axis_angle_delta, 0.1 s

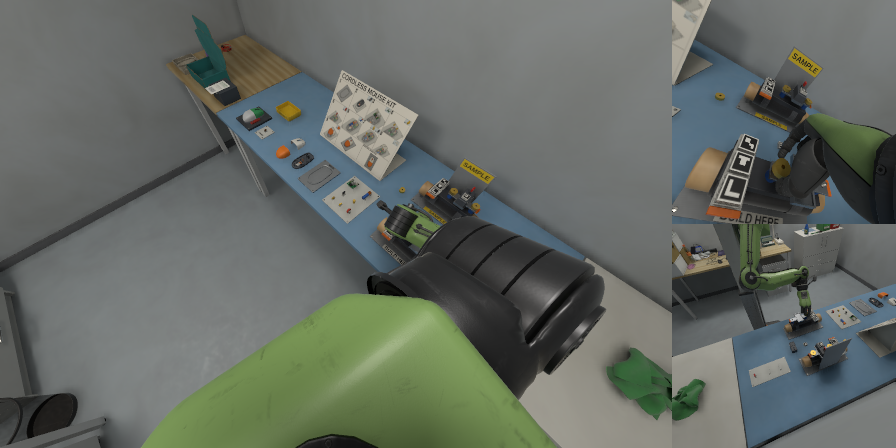R 250 -428 134, 0 -2 -100, -8 -100 2, 15, tips 8 27 124, 21 69 126, 7 45 70, -10 42 62. Base. Camera 105 -36 809, 40 -26 -88, -54 -84 0

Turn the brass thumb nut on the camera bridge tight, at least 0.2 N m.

position: 0.0 0.0 0.0; rotation: 0.97 0.09 -0.21 0.1; gripper: 0.4; thumb: -1.0 0.8 0.0; index: 1.0 -0.8 0.0; middle: 0.0 0.0 -0.1; ring: 0.0 0.0 0.0
base: 0.0 0.0 0.0
